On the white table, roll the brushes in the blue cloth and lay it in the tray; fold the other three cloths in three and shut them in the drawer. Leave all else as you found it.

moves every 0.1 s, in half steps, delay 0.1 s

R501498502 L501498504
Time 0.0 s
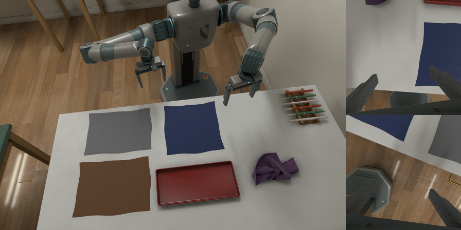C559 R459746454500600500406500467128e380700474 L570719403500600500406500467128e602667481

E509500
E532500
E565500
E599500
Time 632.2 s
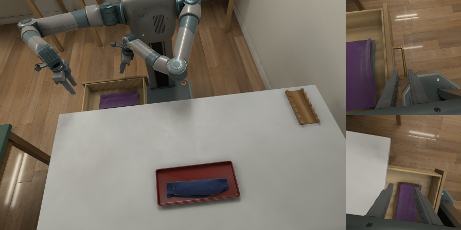C559 R349732436500600501488499599054e298681501 L399767499456590497488497599024e496713450

R484478481498500499504 L479542509493500502500
R490482485 L478546505494500500500
R490484489 L475550502
R494488492 L475552500496500501500
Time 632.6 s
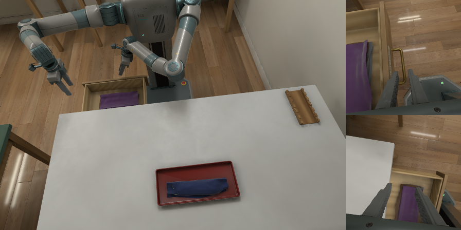C559 R346730433501600500488500599058e298680501 L396774500455589495488500599024e493716452

R495490495 L475550500
L478548498496500501500
R500496500499500502503 L478548498
L478546498
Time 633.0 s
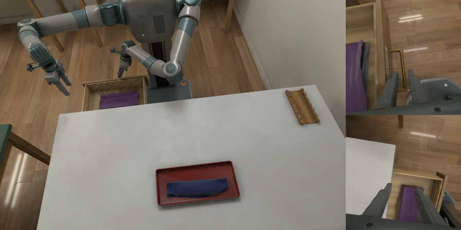C559 R345728432500600500488500599059e299680500 L391783500455589493488502599024e490723455

L478546498498500499500
L478544498
L480540499498500499500e482516512
L484534498e485512510
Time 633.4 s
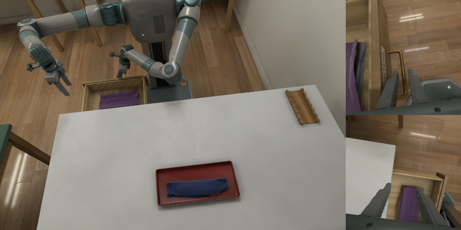C559 R345728432500600500488500599061e299680500 L387790499455589492488503599024e487727457

L488526499
L494518498
hold
hold
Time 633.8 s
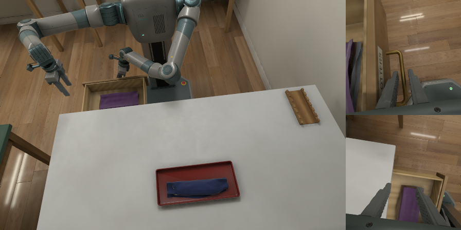C559 R345728432500600500488500599061e299680500 L386794499455589492488503599024e486728458

hold
hold
L499498502498500499487
hold
hold
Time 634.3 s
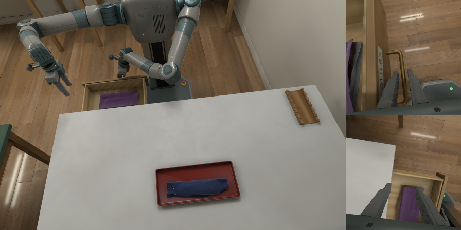C559 R345728432500600500488500599061e299680500 L386794499456589492488503599011e486728458

L501498502
hold
L501498502499500502489
hold
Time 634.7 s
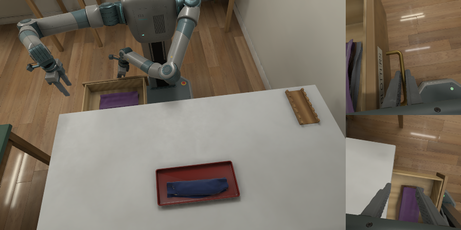C559 R345729432500600500488500599061e299680500 L386794498456589491488504599010e486728458

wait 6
L502498501
L503498495
L503498490
L504498485498500499500
L504498478
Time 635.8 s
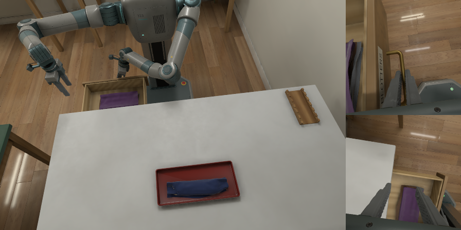C559 R345728432500600500488500599061e299680500 L386794498455589491488503599010e487728458

L505498474496500499500
L506498469494500498500
L507498467
L506498460492500498500
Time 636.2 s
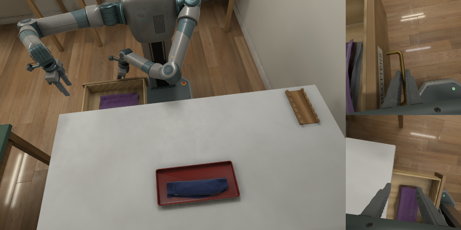C559 R345728432500600500488500599061e299680500 L386794495456589491488504599010e488727457

L507498456492500498500
L508498453490500497500
L509498449490500497500
L510498445490500497500
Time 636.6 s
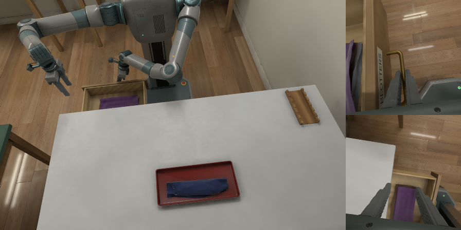C559 R345728432500600500488500599061e299680500 L387794488457589488488508599010e490725455

L509498442489500495500e507472487
L510498439489500495500e507470487
L510498439489500495500
L511498437489500495500
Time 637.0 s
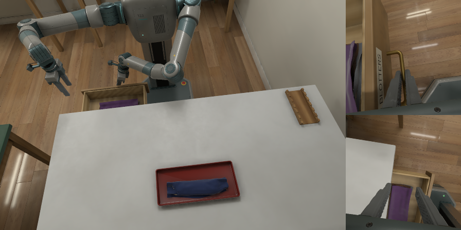C559 R345728432500600500488500599061e299680500 L388794480458589483488513598010e491721454

L510498439489500495500
L512498439489500495500
L511498441489500495500
L511498441489500495500
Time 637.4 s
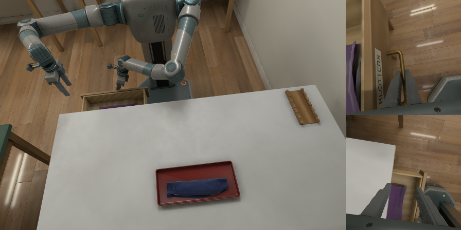C559 R345728432500600500488500599061e299680500 L389794471460589479488518598010e493718452

L511498443489500495500
L511498443489500495500
L511498441489500495500
L512498439489498495500e500478494
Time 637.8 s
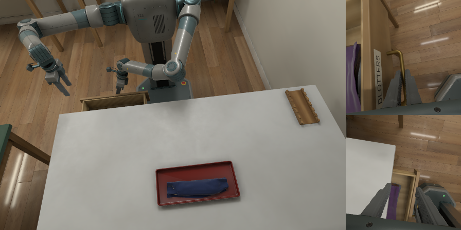C559 R345728432500600500488500599061e299680500 L390794462463589475488523597010e493716451

L512498437489498495500
L512498437489498495500
L512498439489498495500
L511498441489498495500
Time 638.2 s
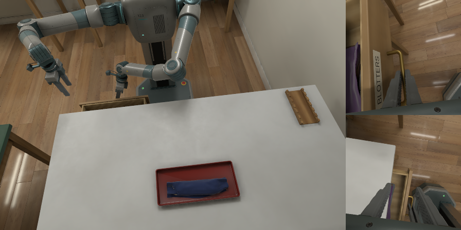C559 R345728432500600500488500599061e299680500 L391794453465589470488528595010e494713451

L511498441489498495500
L512498445489498495500
L512498447491498496500
L510498455493500496500
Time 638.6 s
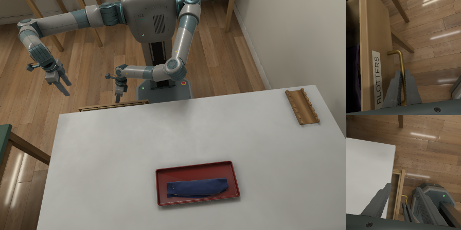C559 R345728432500600500488500599061e299680500 L392794445467588466489533594010e494712450

L511498457493500496500
L510498463
L509498467
L508498469496500499500e501490498
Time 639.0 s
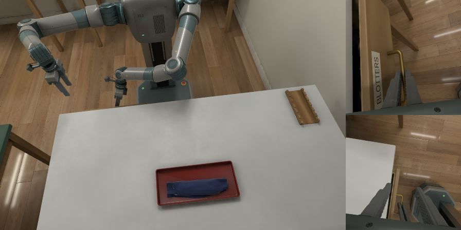C559 R345728432500600500488500599061e299680500 L393794439468587463489535593010e495711450

L509498473496500499500
L509498475
L508498477496500499500
L508498479
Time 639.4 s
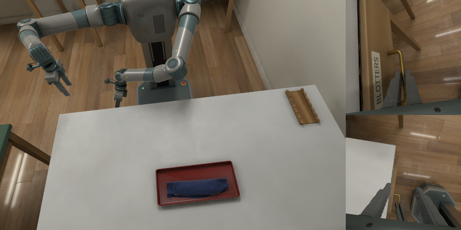C559 R345728432500600500488500599061e299680500 L393794435468587462489536593010e495710450

L507498483496500499500
L507498487
L506498491
hold
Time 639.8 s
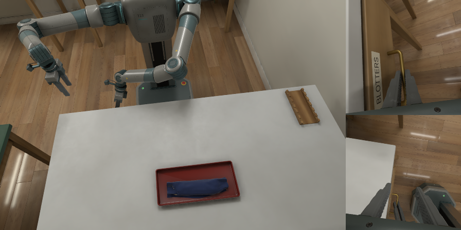C559 R345728432500600500488500599061e299680500 L393794433468587462489537592010e495710449

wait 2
L506498493
L506498491
L507498489
L507498487
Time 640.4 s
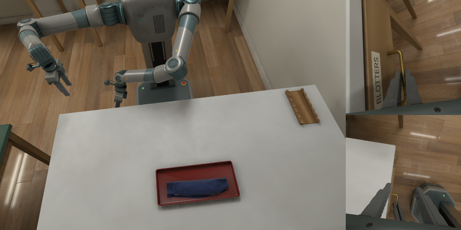C559 R345728432500600500488500599061e299680500 L393794433468587462489537592010e496710449

L507498487
L507498487
hold
hold
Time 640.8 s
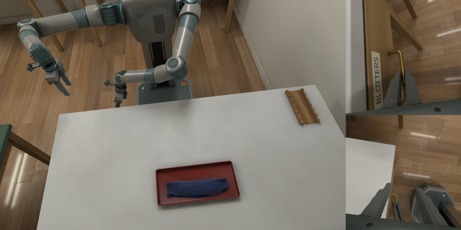C559 R345728432500600500488500599061e299680500 L394794432468587462489537592010e496710449

hold
L506498491498500499508
L506498491498500499510
L506498493498500499509
L500498506498500499504
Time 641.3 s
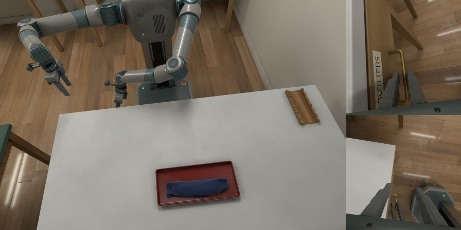C559 R345728432500600500488500599061e299680500 L394794431469587461488537592020e496709449

L502496509
L501496513
R501496502 L503492513
L504484516
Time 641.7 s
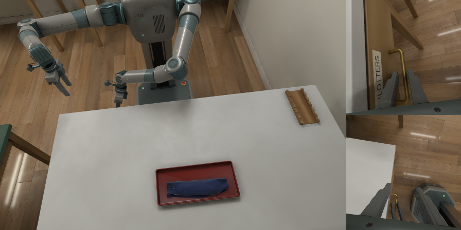C559 R345728432500600500488500599061e299680500 L394794432469586461488538592024e496709449

L508472517
L513462520
L517452523
L520444526e517462490
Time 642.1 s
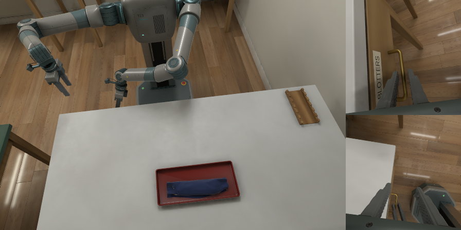C559 R345728432500600500488500599061e299680500 L395791434469586461489538592024e497708449

L522440526e517458490
L526440526e517454490
L528440528502500499500e521460491
L534440530504498499506e525462492
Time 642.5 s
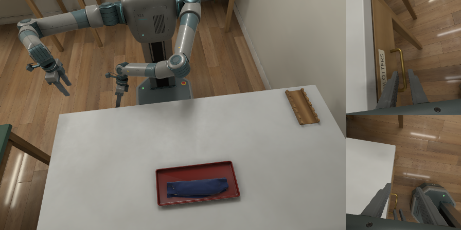C559 R345728432500600500488500599061e299680500 L398782438469586461489538592024e500701447

L539440531507496498500e527462493
R503498503498500499504 L547438533509494496510e533458492
L553436535514492495500e535452493
R501498502500500500505e499496502 L559432534516490496507
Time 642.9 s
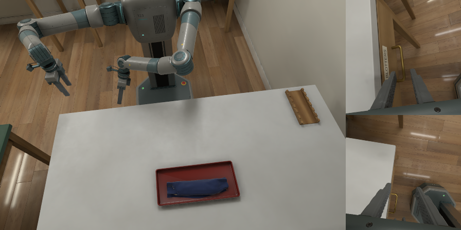C559 R345728432500600500488500599065e298680500 L405772443470588463487534593035e506693446

R501496502500500500500 L565432536518488494500
R501496502500500500503 L569430537520486493506
L573432536520486493500
R501498502500500500503 L576434534522486494507
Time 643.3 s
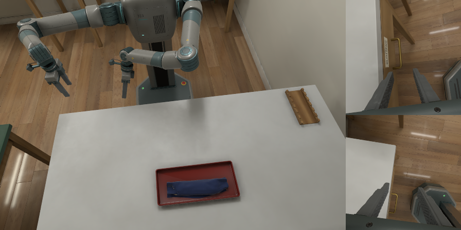C559 R345728432500600500488500599070e298679500 L415761449475592470482526595048e513685445

L578436533521486491500
L581440530521486491505
L582444526519488491500
R501498502500500500504 L581450521517488492504
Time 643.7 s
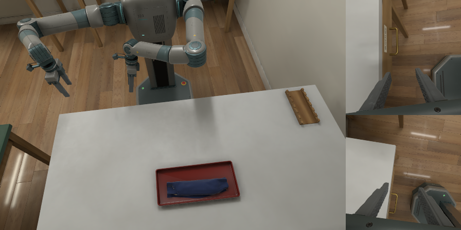C559 R345728432500600500488500599073e298679500 L427751453481596479475516596060e523679445

L585454516515488491500
L588458513512490493505
L594460510512490493500
R501496502499500502505 L601462510510490492505
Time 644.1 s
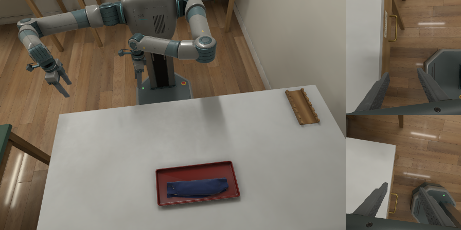C559 R345728432500600500488500599077e298679500 L440744456485598486470510595069e535674447

L608462508510490492500
L613464509511490490504e592472528
L616466506511490490500e597472534
R501498502500500500504 L616466506511490490504
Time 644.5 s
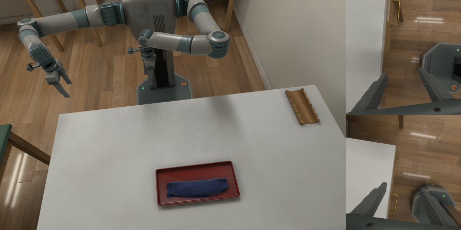C559 R345728432500600500488500599082e298679500 L457738457490599490465505593078e550670451

L616468506510490492500
L614470505508490492504
L608472506508490492500
R501498502500500500503 L602474504506492491500
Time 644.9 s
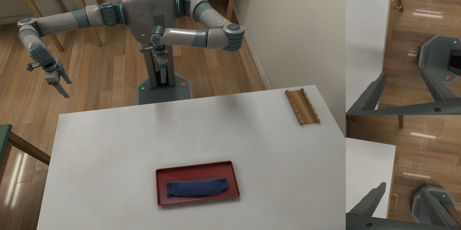C559 R345728432500600500488500599086e298679500 L475733457494600495460502592086e566667458

R501498502 L592478504506492493500
L584480504506494493504
L571482504505494495500
L557484505503496495500
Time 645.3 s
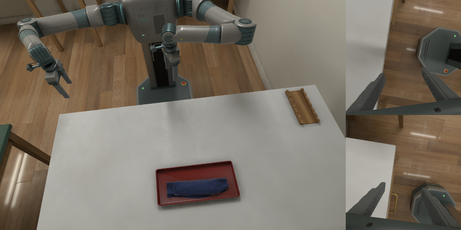C559 R345728432500600500488500599089e298679500 L490730457498600499456500590090e577667465

L536490503
L520494503
hold
hold
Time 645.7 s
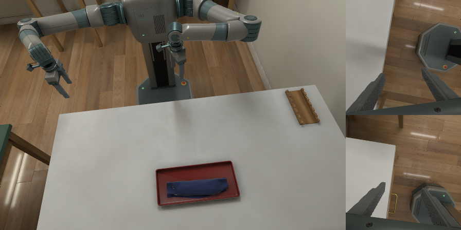C559 R345728432500600500488500599089e298679500 L496728458500600500455500589090e580666467

hold
hold
hold
hold
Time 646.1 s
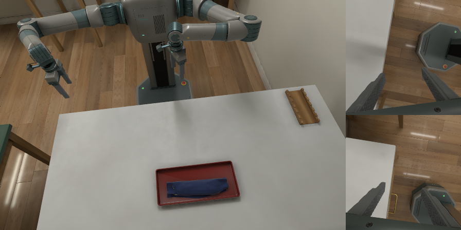C559 R345728432500600500488500599089e298679500 L496728458500600500455500589090e580666467

hold
hold
hold
hold
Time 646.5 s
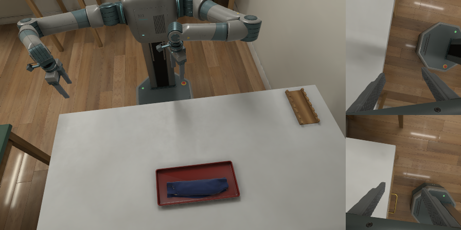C559 R345728432500600500488500599089e298679500 L496728458500600500455500589090e580666467

done
